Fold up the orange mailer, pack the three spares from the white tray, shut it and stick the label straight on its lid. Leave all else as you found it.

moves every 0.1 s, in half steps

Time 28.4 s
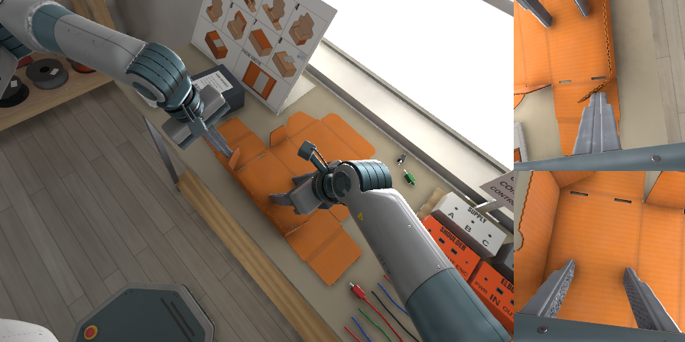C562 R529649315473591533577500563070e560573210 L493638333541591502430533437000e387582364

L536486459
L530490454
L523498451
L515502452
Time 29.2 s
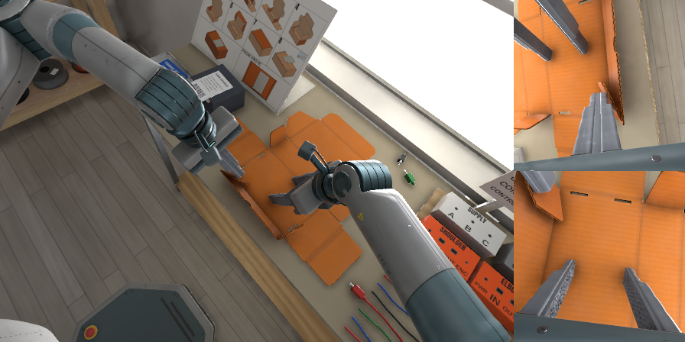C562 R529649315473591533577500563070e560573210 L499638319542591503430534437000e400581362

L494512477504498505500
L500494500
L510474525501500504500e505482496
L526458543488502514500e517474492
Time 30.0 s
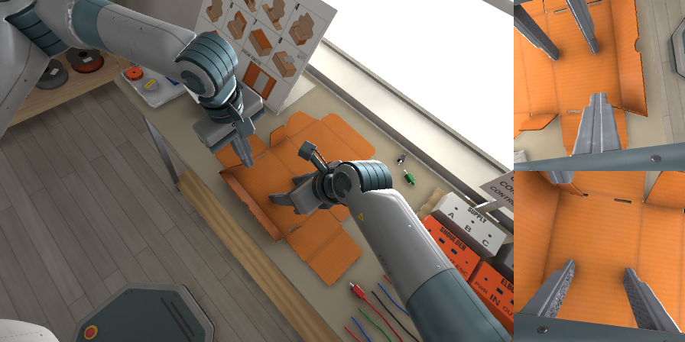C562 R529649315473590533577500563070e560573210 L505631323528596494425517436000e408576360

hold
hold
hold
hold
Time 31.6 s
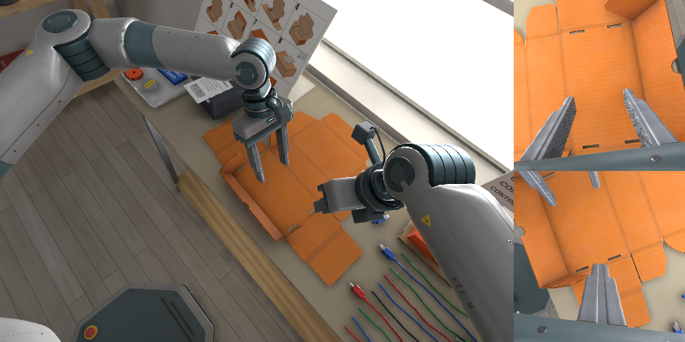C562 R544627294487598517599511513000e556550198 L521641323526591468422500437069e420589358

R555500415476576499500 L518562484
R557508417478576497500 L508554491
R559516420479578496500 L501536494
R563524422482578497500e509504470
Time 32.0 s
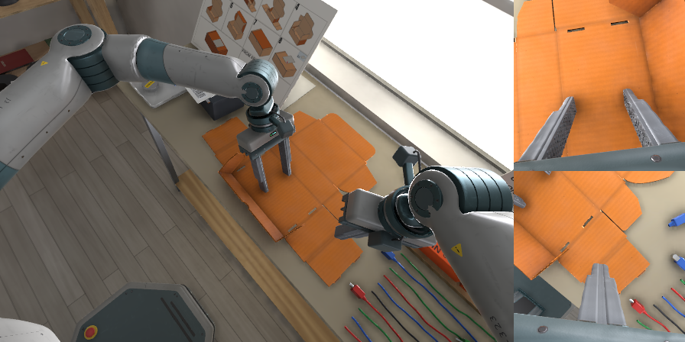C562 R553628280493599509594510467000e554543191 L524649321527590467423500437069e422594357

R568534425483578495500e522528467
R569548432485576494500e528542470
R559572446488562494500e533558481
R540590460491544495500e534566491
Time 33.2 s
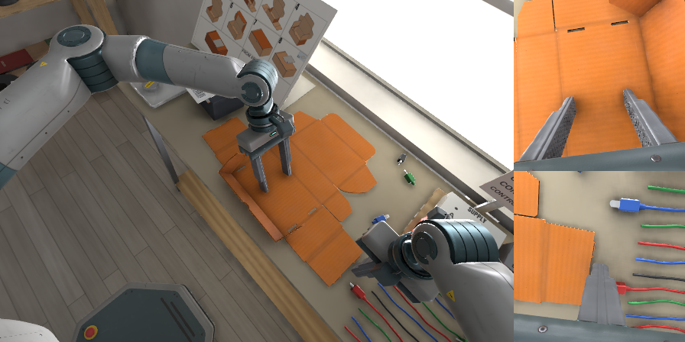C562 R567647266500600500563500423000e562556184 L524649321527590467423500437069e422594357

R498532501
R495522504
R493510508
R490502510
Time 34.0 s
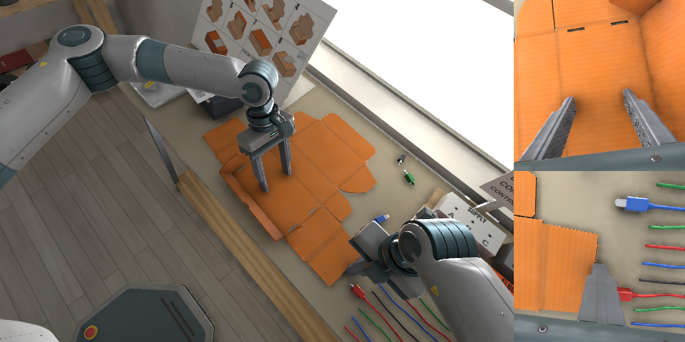C562 R566651267501600499563499422000e562557186 L524649321527591467423500437069e422594357

R487468513512500508500
R487468516520500515500
R485468517526500520500
R482470519531500526500
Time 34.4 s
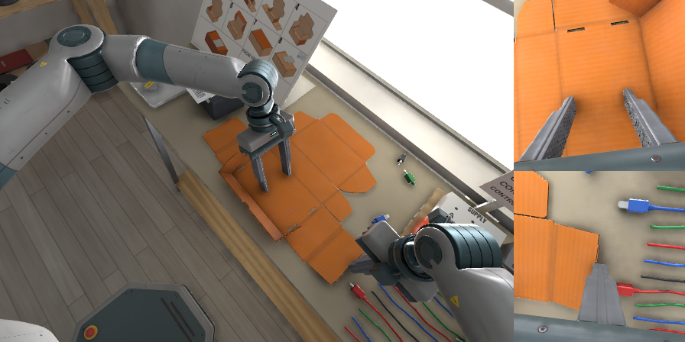C562 R565646268494600507563509423000e563558181 L524649321527591467423500437069e422594357

R480472523536500530500
R479476525538500531500
R477478526541500532500
R474482531543500535500e518564439
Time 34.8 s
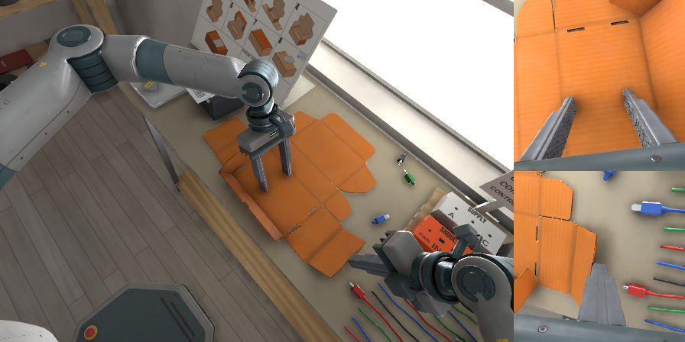C562 R563641271478594526559534427000e566565170 L524649321527591467423500437069e422594357

R474486531543500535500e516566446
R480500526530500525500
R485520520514500512500 L499516498
R483542521499500498500
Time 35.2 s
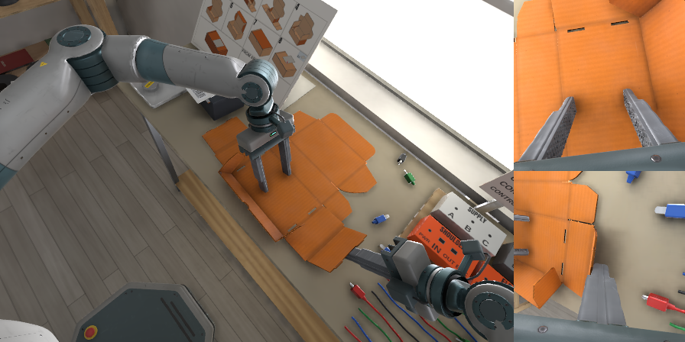C562 R559641276465583543553555435000e568574164 L524649321527591467423500437069e422594357

R481554521490500490500
R482528519488500489500
R484492515488500489500
R482458516491500492500
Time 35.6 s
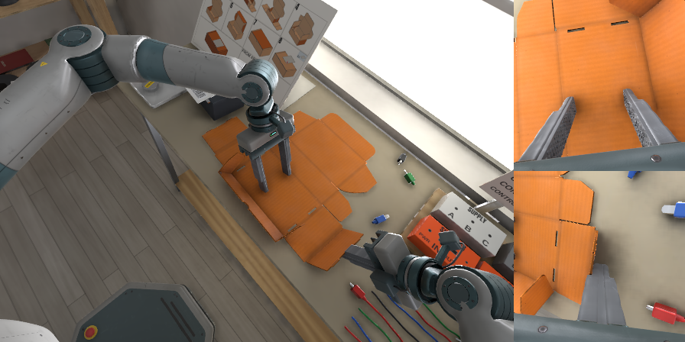C562 R558646278469587538555549432000e568572169 L524649321527591467423500437069e422594357

R477440523
R467432536
R458432546
R448440560
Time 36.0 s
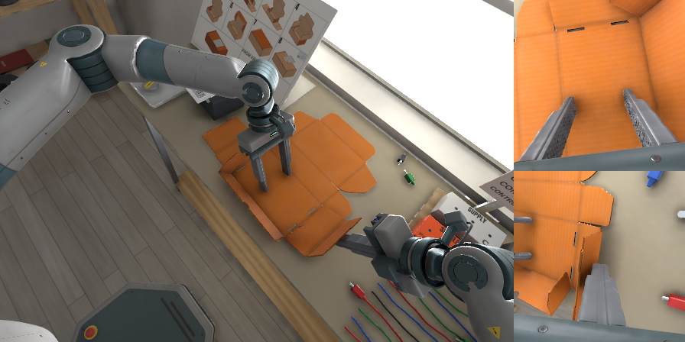C562 R554636282472589535556545431000e566565175 L524649321527591468423500437069e422594357

R448450559502500503500
R454464554e487478551
R469480538
R511502501
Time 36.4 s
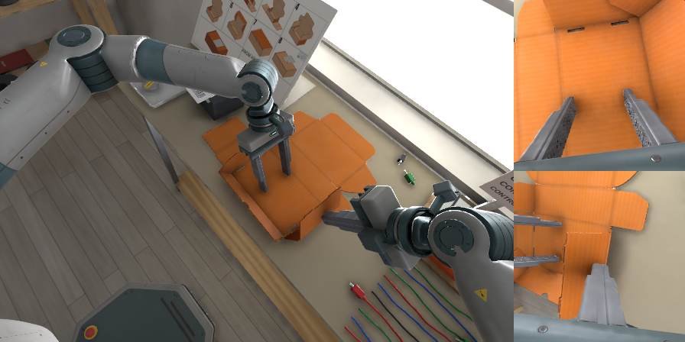C562 R547629291471589536556546431000e564561182 L524649321527590467423500437069e422594357

R558522470498500497500
R597530458491500492500
R613530469482500484500
R614526502465500472500
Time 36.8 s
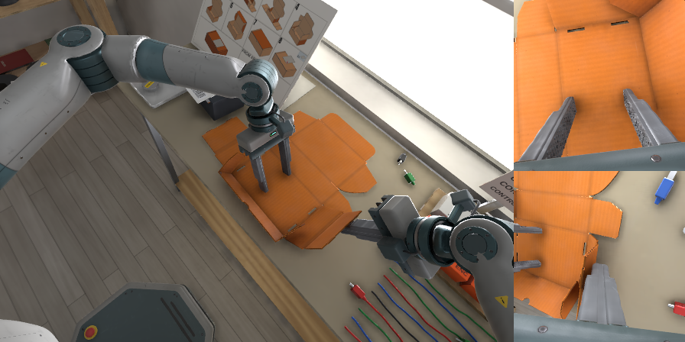C562 R559633287474591532557542429000e565563181 L524649321527591467423500437069e422594357

R599528531453500460500
R557550546449500459500
R513570546455500462500e440490660
R490562529470500472500
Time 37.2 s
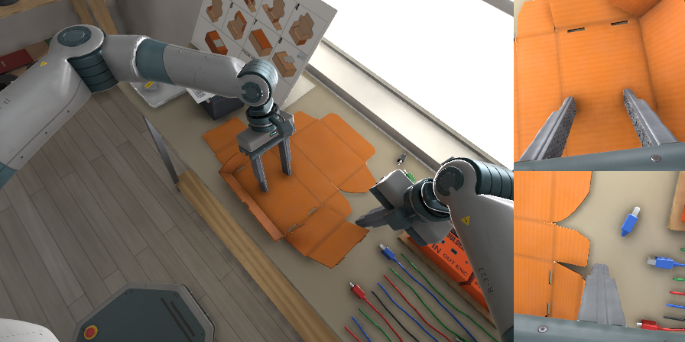C562 R571641292493600507563510423000e558561205 L524649321527590467423500437069e422594357

R491534515485500484500
hold
hold
hold
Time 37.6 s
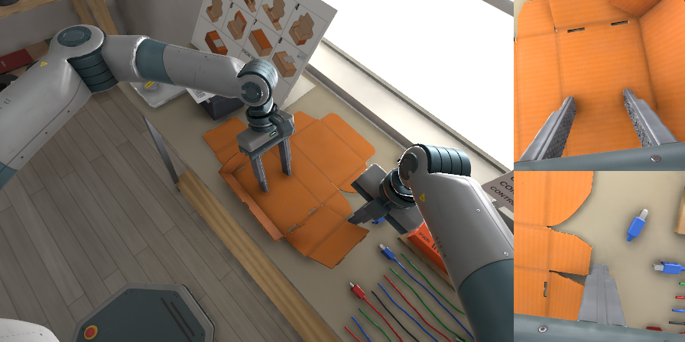C562 R570645294500600500563500423000e555560212 L524649321527590467423500437069e422594357

R497512500
R497522500
R497532500
R498532501
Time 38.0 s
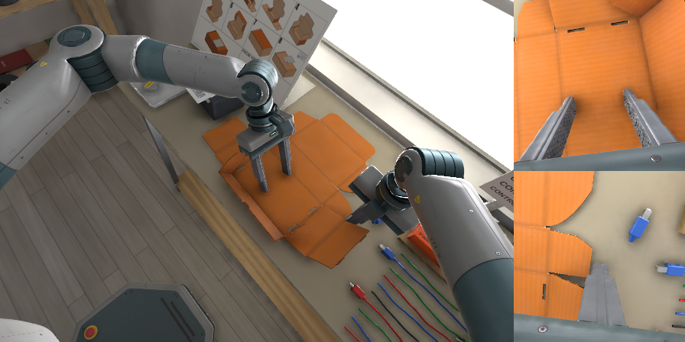C562 R569648294500600500563500423000e555561212 L524649321527590467423500437069e422594357

R495524504
R493512508
R492504509
R492498509
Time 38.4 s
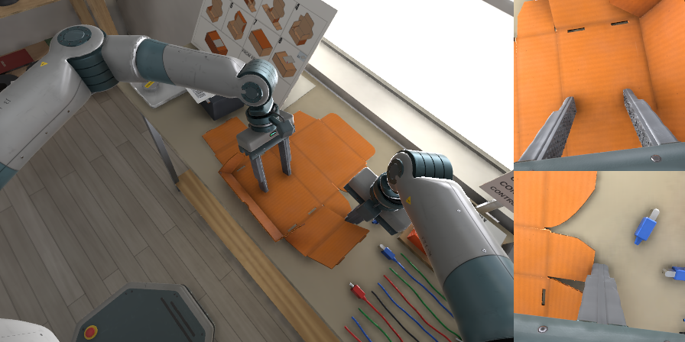C562 R569651295500600500563500422000e555563213 L524649321527590467423500437069e422594357

R492492509
R492484509
R490476510505500503500
R489472512512500508500
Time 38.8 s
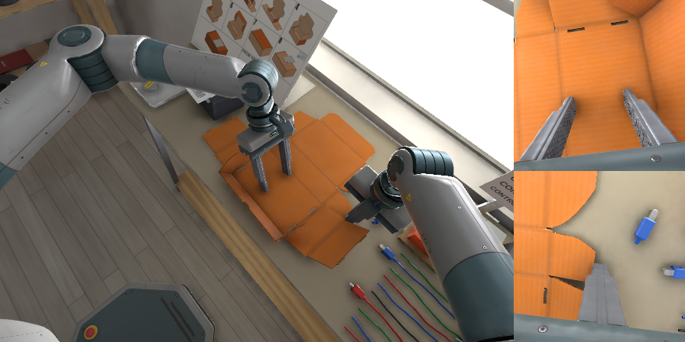C562 R568649296500600500563499422000e554562214 L524649321527591467423500437069e422594357

R487472513520500515500
R487472516526500520500
R484474518531500526500
R481474521535500528500
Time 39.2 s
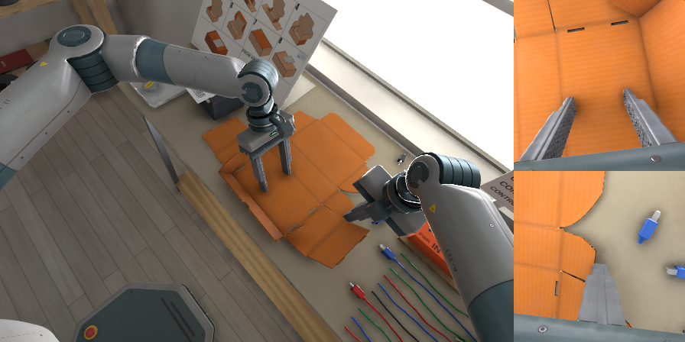C562 R567645297491599511563515423000e558563207 L524649321527591467423500437069e422594357

R479478522538500531500
R479480522539500530500
R482484522536500530500
R485482520534500527500
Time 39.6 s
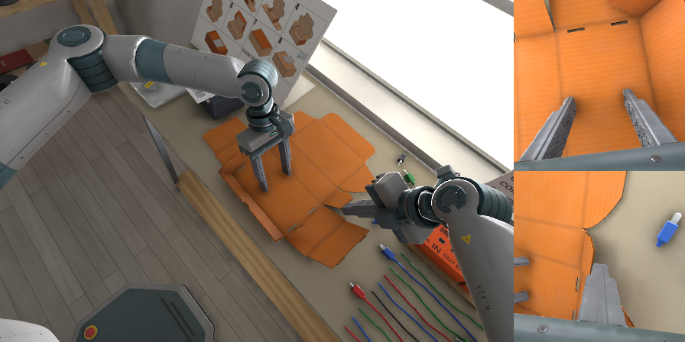C562 R564641301475591531558540429000e564570196 L524649321527590467423500437069e422594357

R484486518529500523500
R484490518522500518500
R482496522
R478502527502500503500
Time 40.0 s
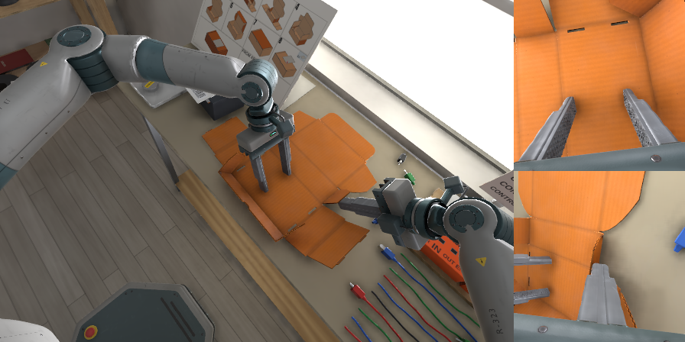C562 R562640304465583543553556436000e566576192 L524649321527591467423500437069e422594357

R473500534492500493500
R467498542484500487500
R464502544478500482500e461454590
R464510544475500479500
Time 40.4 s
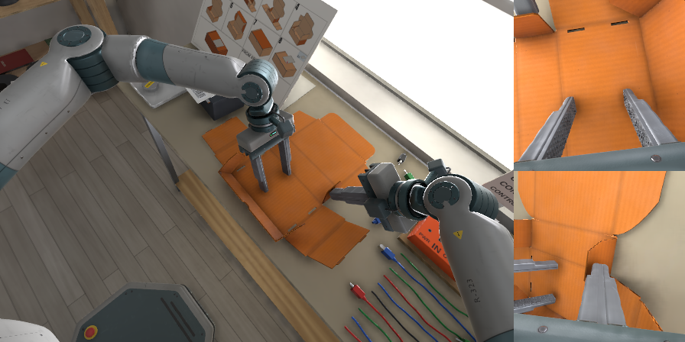C562 R557640310469587538555549432000e563572201 L524649321527591467423500437069e422594357

R469518538475500479500
R474526531477500480500
R480530523479502483500
R484532518483500485500
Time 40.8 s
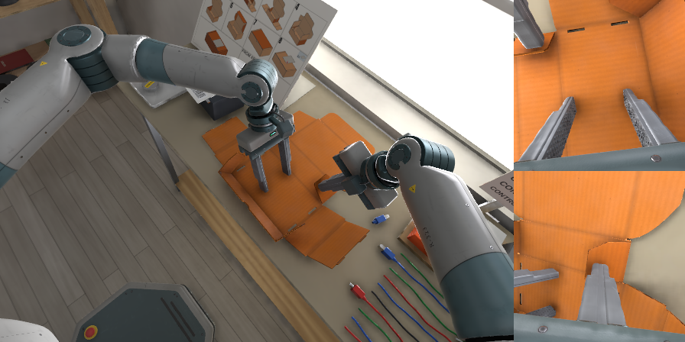C562 R552644316480595525560532426000e555567215 L524649321527590467423500437069e422594357

R489530512486500488500
R493520508490500490510
R497488502493500495507
R500450500498500497512
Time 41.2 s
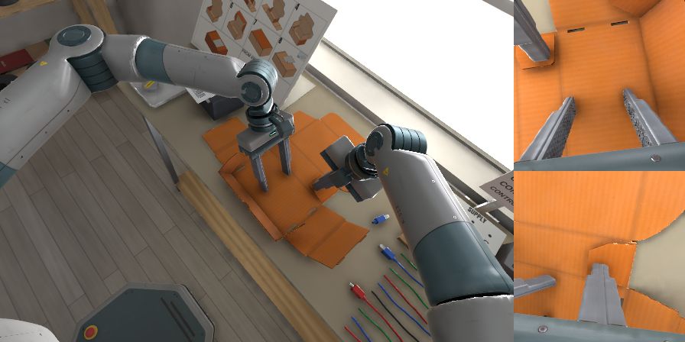C562 R551647318486597518561523424000e552566222 L524649321527590467423500437069e422594357

R502420499497500500500
R508414494493500501539
R524434486480498501500
R543458476467498501500
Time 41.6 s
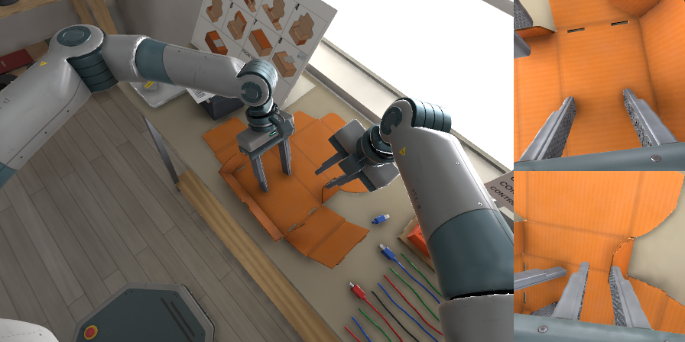C562 R552634317486598513562519424040e548561224 L524649321527590467423500437069e422594357

R552476472460498501507
R543502471462498500500
R528532470470498501500
R511556476480498501500
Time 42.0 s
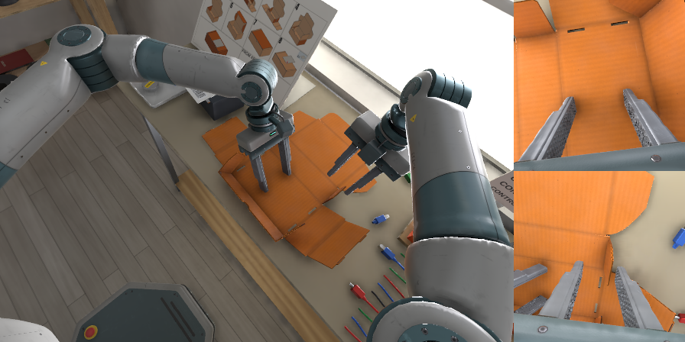C562 R559633313485599493562504422047e540566237 L524649321527590467423500437069e422594357

R502566480
R496552488
R497530492499500498500
hold
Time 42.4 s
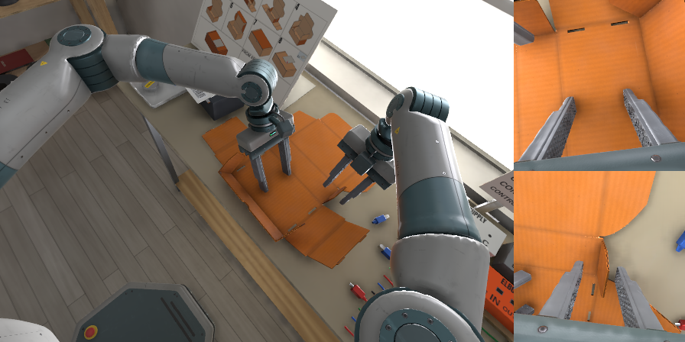C562 R559642311485598488563500422047e541571238 L524649321527590467423500437069e422594357

hold
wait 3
R502500496
hold
hold
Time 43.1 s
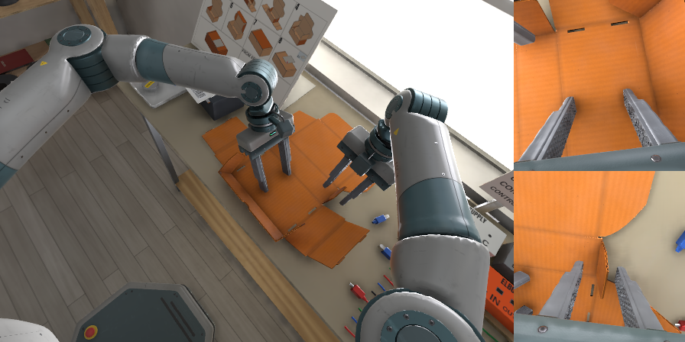C562 R559642311485598488563500422047e541571238 L524649321527590467423500437069e422594357

hold
R499500498500500500484
R499500498500500500469
R497500500
